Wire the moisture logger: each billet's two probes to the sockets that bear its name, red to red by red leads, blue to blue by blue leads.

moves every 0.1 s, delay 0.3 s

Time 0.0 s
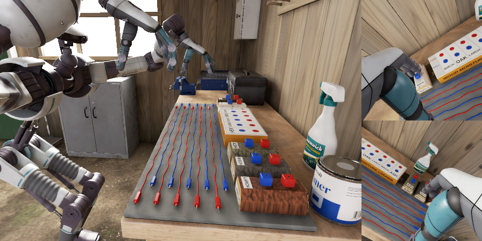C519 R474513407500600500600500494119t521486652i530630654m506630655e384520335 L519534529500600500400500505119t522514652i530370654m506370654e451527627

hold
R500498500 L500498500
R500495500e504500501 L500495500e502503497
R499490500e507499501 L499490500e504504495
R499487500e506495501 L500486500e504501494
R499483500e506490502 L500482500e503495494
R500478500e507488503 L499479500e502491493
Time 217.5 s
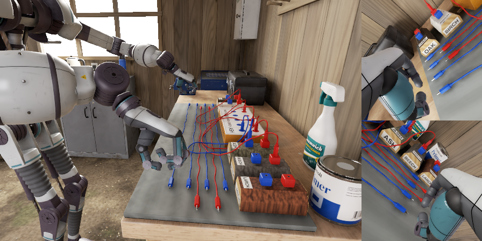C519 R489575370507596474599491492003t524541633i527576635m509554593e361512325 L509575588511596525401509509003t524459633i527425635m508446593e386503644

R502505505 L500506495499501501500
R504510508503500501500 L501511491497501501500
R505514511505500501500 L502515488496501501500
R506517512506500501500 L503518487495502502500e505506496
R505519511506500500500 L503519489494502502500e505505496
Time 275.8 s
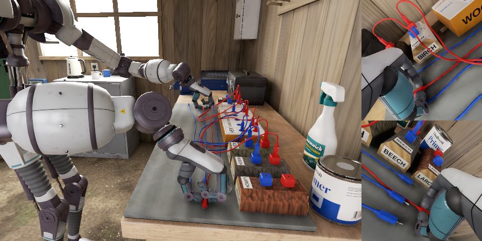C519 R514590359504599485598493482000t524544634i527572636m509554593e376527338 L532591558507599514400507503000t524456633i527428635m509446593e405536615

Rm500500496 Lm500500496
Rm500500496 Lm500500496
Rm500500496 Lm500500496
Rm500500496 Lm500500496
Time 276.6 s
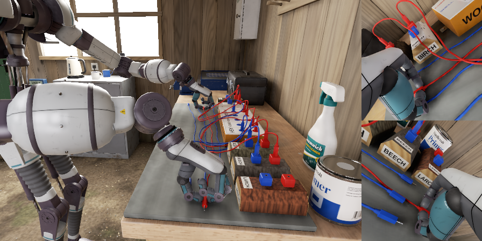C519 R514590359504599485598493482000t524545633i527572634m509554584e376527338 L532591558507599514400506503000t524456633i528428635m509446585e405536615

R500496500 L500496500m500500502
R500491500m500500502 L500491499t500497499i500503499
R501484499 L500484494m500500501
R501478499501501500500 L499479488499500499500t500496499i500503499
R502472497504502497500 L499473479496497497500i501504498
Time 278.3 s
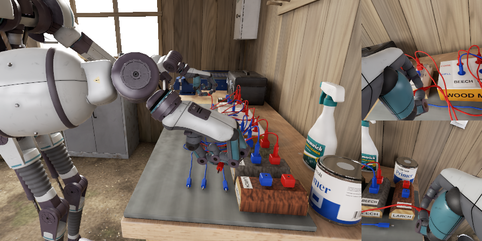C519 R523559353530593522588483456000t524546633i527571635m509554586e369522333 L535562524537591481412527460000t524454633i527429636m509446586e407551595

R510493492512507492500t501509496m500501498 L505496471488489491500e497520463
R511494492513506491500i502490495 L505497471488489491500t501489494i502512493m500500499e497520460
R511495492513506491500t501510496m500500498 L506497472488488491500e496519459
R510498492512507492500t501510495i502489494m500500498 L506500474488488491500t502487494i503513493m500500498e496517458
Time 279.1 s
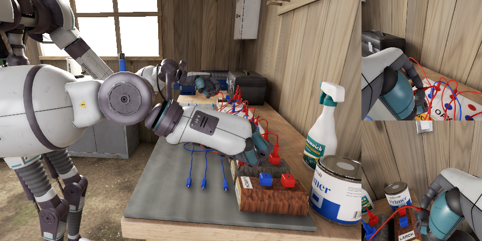C519 R533552346556570546574484434000t524546633i527571636m509556580e368531337 L541556499567567468439525425000t524454633i528429636m509446584e404568563

R514501494512507491500 L510504478488488491500i502516490e515492483
R514507495513507492500t502511495i503488493 L510509481487489491500t501487493i501514491m500499497e509496476
R514511495513506492500t502513494i503486492 L511511484487489491500t501491495i498510494m500500497e503501468
R513509496511506492500t502514493i503485491 L511510486488490492500t501490495i499511494m500499497e502501466
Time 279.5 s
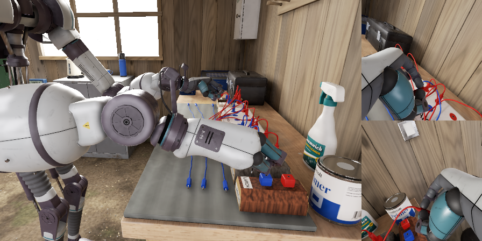C519 R539551343568553551565490425000t524546633i527571636m509556579e371538343 L545557489581551470456517412000t525453633i531430636m509445583e408568552

R512512497510506494500t502513493i502486491 L511512489490491493500t502490495e502499470
R509511499507505495500t502515492i503484490 L508510494493493495500t502491495i501510494e502499479
R507505499504503496500t502514493i503485491 L505506498496495497500m500500499
R502505501502501499500t502512494i503486492m500501499 L502504500498498499500
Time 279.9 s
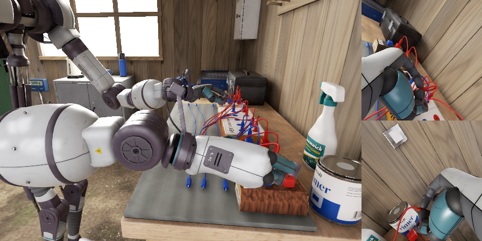C519 R545554342577536553558497418000t524547633i527571636m509556579e375545352 L551561482590535475472504404000t524454633i527430636m509444579e409568539

Rt502510495i503489493
R500499500500501500500t501509496m500500499 L500499500
Ri501489493
hold
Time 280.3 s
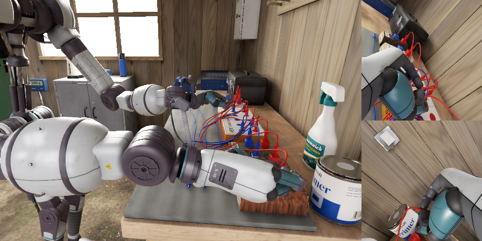C519 R548556341580530552555500416000t524547633i528571636m509556579e377547354 L553563481593530478477500403000t524454633i527430636m509444578e409567535

hold
hold
hold
hold
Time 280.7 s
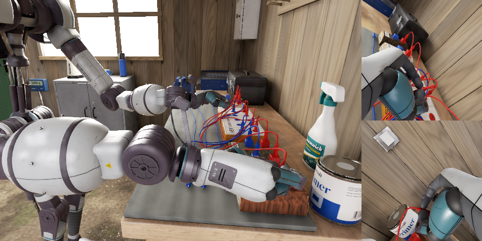C519 R548556341580530552554500416000t524546633i528570636m509556578e377548355 L553563481593530478477500403000t524454633i527430636m509444578e409567535

hold
R502500503 L504500498
R506499507 L509499495500500499500
R512498514501500499500 L517498491
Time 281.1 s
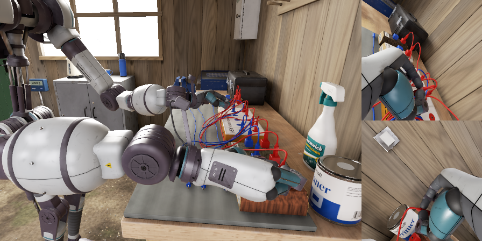C519 R548556341580530552554500416000t524546633i528570636m509556578e377548355 L553563481593530478477500403000t524454633i527430635m509444578e409567535

R516499519501500498500 L523499488500500499500
R519500523501500498500 L527499486499500499500t501489495i502511494
R521501523501500498500 L529500485499500499500t502487493i503513492e522479480
R521503523502500497500 L529501484499500498500t502484492i503516491e525474483
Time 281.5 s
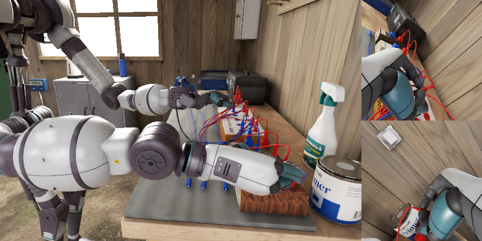C519 R552556347581528552554500416000t524546633i528570636m509556578e381550360 L560562478593528478477500403000t524454633i527430635m509444578e414563530

R520506523503500496500 L528505484499500497500t503482490i504518489e528471487
R516511519503500495500 L523510488499500497500t503480489i503520488e525472491
R513515513503500495500 L518513492500500497500t503477487i502522486e520477492
R508510507502500496500 L511510495e511486493
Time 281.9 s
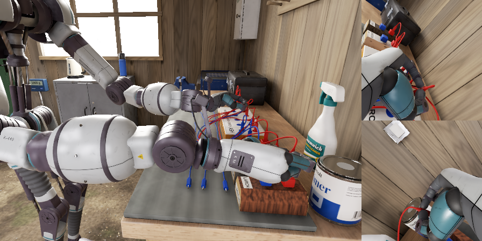C519 R561556357582523553555500416000t524546633i528570636m509556578e389552368 L572563471595524478478500403000t525454633i530430636m509444578e425553523

R502509502t502512494i502487492m500500501 L504509498
R499508500t502509496i502489494 L500508500499501500500t504477486
R499507499 L500508500e495504493
R500506500 L501508501e493505490
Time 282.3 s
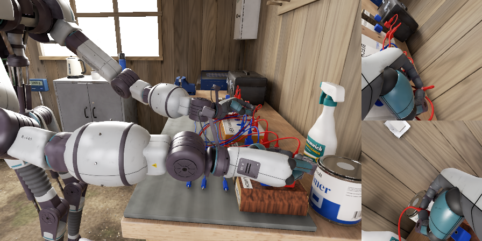C519 R565562361583517554555500416000t524546633i527570636m509556578e393551371 L578568469595521478478500402000t524453633i527430637m509444578e430546519

R501505500i502489493 L500509500e495504492
Le498502497
R502502500
hold
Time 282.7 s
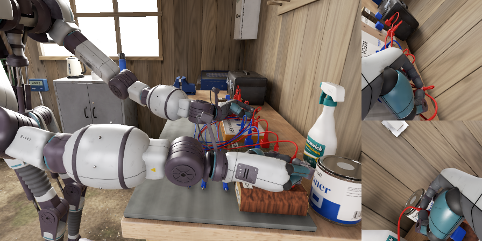C519 R564564361583517554555500416000t525546633i528570636m509556579e393550370 L577570468595521478477500403000t524453633i527430637m509444578e428547516

Rt502512494i502487492
Rt502514493i503485491
Rt502516491i503483489
Rt502518490i504481488 L502503502
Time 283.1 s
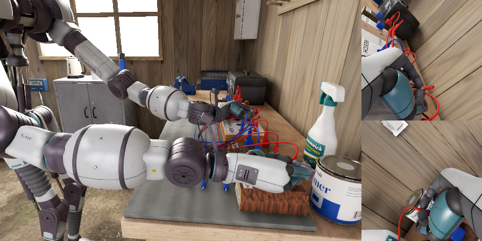C519 R564564361583517554555500416000t525546633i527570636m509556579e393550370 L577570468595521478478500403000t524453633i527430637m509444578e428547516

Rt503520488i505480486
Rt503521488i505479485 L502503502500500500500
hold
hold
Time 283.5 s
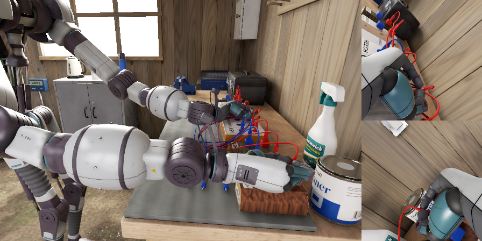C519 R564564361583517554555500416000t525546633i527570636m509556579e393550370 L577570469595521478478500403000t524453633i527430637m509444578e428547516

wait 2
R503501501 L502503501
R504501501 L502503500
R506501501 L501503500
R506501501 L500503499
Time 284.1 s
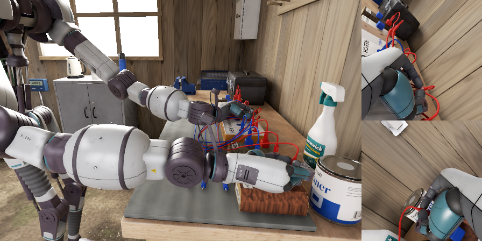C519 R564564361583517554555500416000t525546633i527570636m509556579e393550370 L577570469595521479478501402000t524453633i527430637m509444578e428547516

R505503500 L498503499
R502503499t502518491i504481488m500500499 L497503499
R499503500t501514493i503485490m500501498 L496503498e500503504
R498503501i503484490m500500499 L496501498e501502505
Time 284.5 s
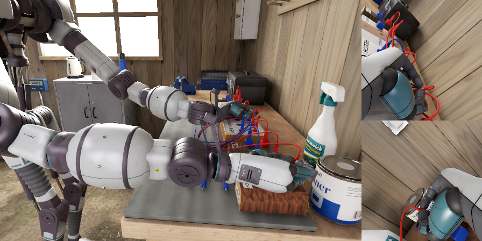C519 R566564361583517554555500416000t525546633i527570636m509556579e395549370 L577570468595521478478500403000t524453633i527429637m509444578e428547516

R497502501t502517491i503482488 L496502498i505524484e500502505
R497501500t502519490i500480486 L496502499e499502505
R496502500t503521488i501478484m500500501 L496502499e499502503
R495503500i505478484 Le499502501
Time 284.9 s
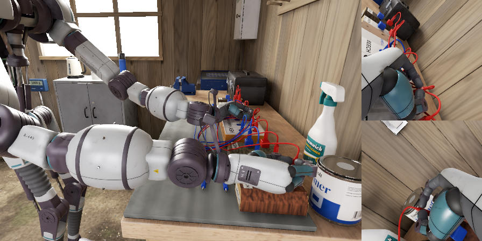C519 R565564361583517554555500416000t524546633i529570636m509556578e394550371 L576570468595521478477500403000t524453633i527429637m509444578e428548518

R494503500
R494503499
hold
hold
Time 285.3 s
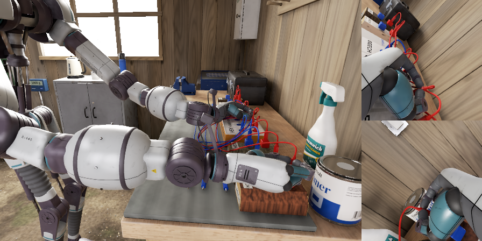C519 R564564361583517554555499416000t524547633i527571637m509556578e392551370 L575570468595521478477500403000t524453633i528429637m509444578e428548518

hold
hold
hold
hold
hold
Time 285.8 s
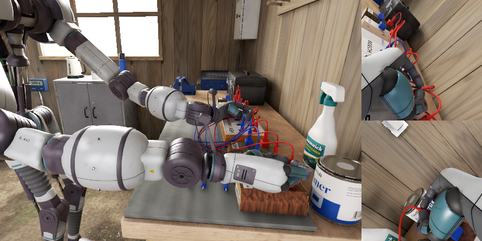C519 R563564361583517554555499416000t524547633i527571637m509556578e391551370 L575570468595521478477500403000t524452633i528429637m509444578e428548518

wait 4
R497504498t504520490i505477482 L497502501500500503500
R496504496500500502500 L495502502500500505500e500503509
R495504495 L494502503501500505500
R495504495499501502500 L494503504502500505500
R495504495 L494503504501500506500
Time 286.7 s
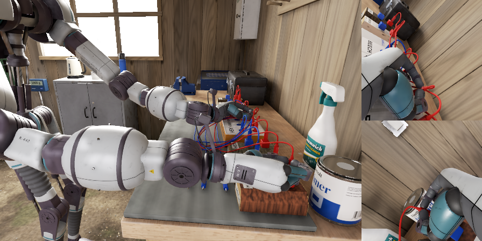C519 R563564361582517554555500416000t524547633i528571637m509556578e391551370 L574570468594524478477500403000t524453633i528429637m509444578e428549520

R495504495499500502500 L494503504501499505500
R496504495 L495503504501499504500
R496503496 L495503503501500504500
hold
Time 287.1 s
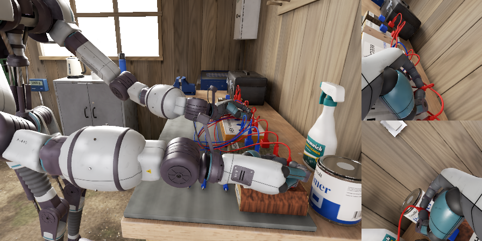C519 R561565359582519553555500416000t524546634i528571637m509556578e390552370 L573571469593531478477500403000t525454634i528429638m509444578e427550522

R497503497
Lt503475484
hold
hold
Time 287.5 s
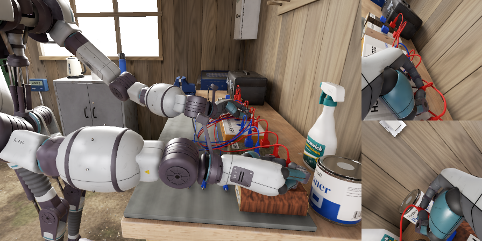C519 R561565359582520554555500416000t525546634i528570636m509556578e389552369 L572571469592533478477499403000t525454634i528429638m509444578e427550523

hold
hold
hold
hold
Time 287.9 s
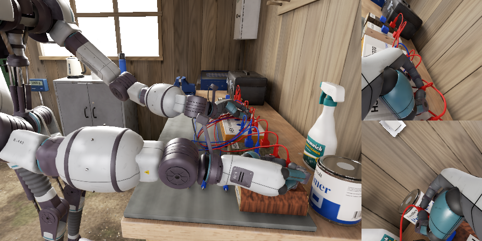C519 R561565359582520554555500416000t525545635i528570636m509556578e389552369 L572571469592533478477499403000t525454634i528429638m509444578e427550523

hold
hold
hold
hold
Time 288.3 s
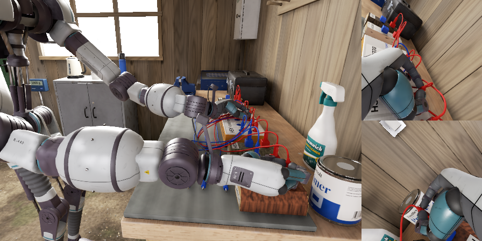C519 R561565359582520554555500416000t525545635i528570636m509556578e389552369 L572571469592533478477499403000t525454635i528429638m509444578e427550523

hold
Rt504522487
hold
hold
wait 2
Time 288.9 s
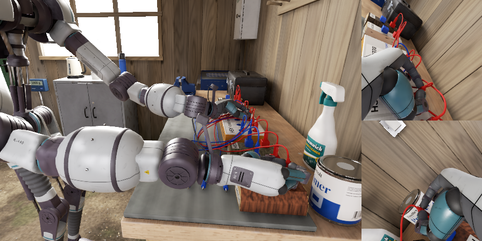C519 R561565359582520554555500416000t525545635i528570636m509556578e389552369 L572571469592533478477499403000t525454634i528429638m509444578e427550523

hold
R497505499 L496504502
R497506499 L496505502
R497508499 L496507501
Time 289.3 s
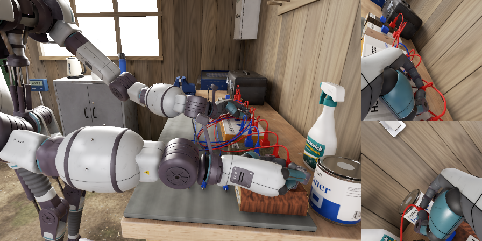C519 R561565359582520553555500416000t525545635i528570636m509556578e389552369 L572571469592533478477499403000t525454634i528429638m509444578e427550523

R498510500 L496508501
R499511499 L497509501
R499513499 L498510501
R499514499 L499511501
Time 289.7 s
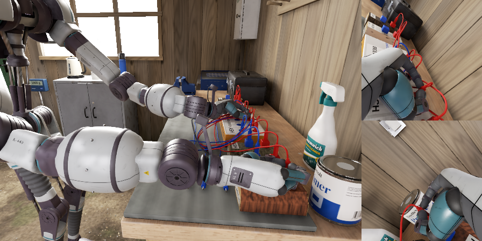C519 R561565359582519553555499416000t526545634i528570636m509556578e389552369 L572572469592533478477499403000t525454635i528429638m509444578e427550522

R500514499t500523486i504478485 L500512501
R501513500 L500512501
R501513500 L500513501
L501513501
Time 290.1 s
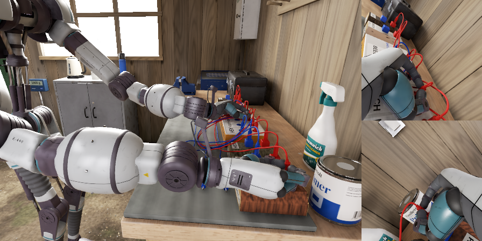C519 R561567358582519553554499416000t529546634i528571636m509556578e390551368 L572573469592534479477500403000t526454635i528429638m509444578e427550522

R501513500 L501514502
hold
hold
hold
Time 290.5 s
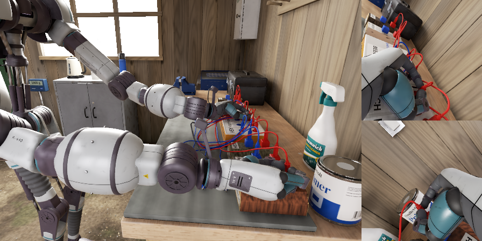C519 R561567358582519553554499416000t529546634i527572637m509556578e390550368 L572573469591535479477501403000t526454635i528429638m508444578e427549521

hold
R502506500 L502508501
R503503500 L503502501
R503502500 L503501501
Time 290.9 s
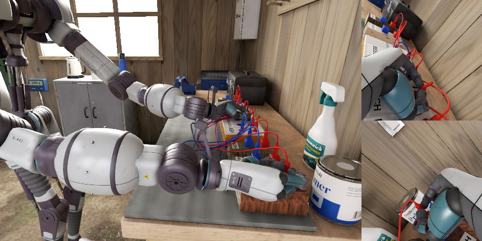C519 R561568358582520553554499416000t529546634i527572637m509556578e390550368 L572573470591535479477501403000t526454635i528429638m508444578e427549521

hold
hold
hold
hold
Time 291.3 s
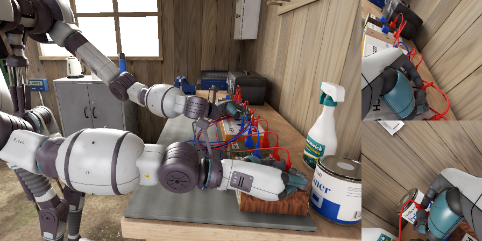C519 R561567358582520553555500416000t528546634i527571636m509556578e390552368 L572573469591535479478501403000t525454635i528430638m509444578e427551522

hold
hold
hold
hold
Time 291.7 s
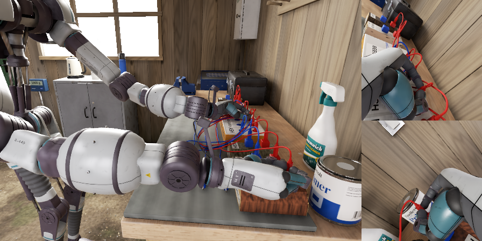C519 R562567358582520553555500416000t528546634i527571636m509556578e390552369 L572573469592534479478500403000t524454635i527430638m509444578e427550522

hold
hold
hold
hold
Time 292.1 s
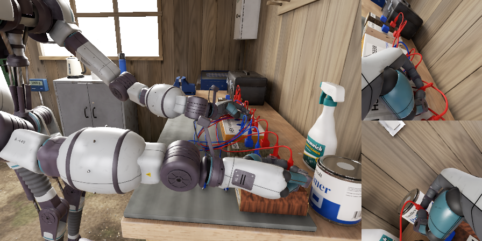C519 R562566358582520553555500416000t528546634i527571636m509556578e390551369 L572573469592534479478500403000t524454635i527430638m509444578e427550522

hold
hold
R500506501 L501505501
R502507501 L502507501
R502507499 L502509502
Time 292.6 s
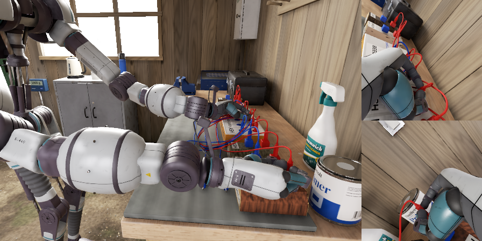C519 R562567358582520553555500416000t528546634i527571636m509556578e390551369 L572573469592534479478500403000t524454635i527430638m509444578e427550521

R500507497 L501511503
R499508498 L500513502
R497508499 L499515501
R498508501 L500515500e502501503
